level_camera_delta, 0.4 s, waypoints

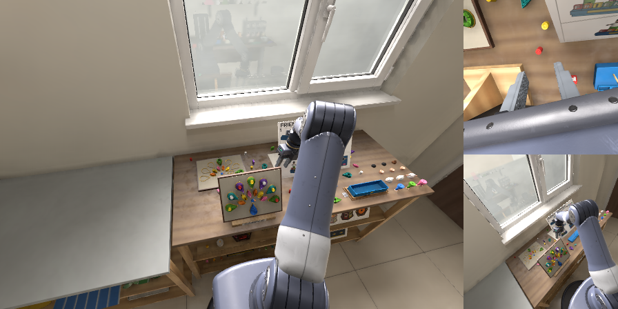R 241 656 580, -21 98 -6, 92 22 32, 40. Base. Camera 785, 0 71 71, 100 0 0

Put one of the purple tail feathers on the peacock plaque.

R554580385504518475500 B500500500
